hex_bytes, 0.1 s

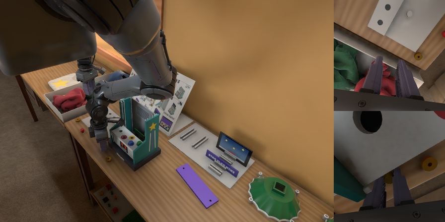R -242 703 650, 0 100 0, 37 0 -93, 17. L -359 586 917, 0 100 0, -45 0 -89, 25. Base. Camera 728, 3 60 80, 100 -6 0

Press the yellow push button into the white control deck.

7FA8017358037FD8CEFEF800800800800800800BB5800800800
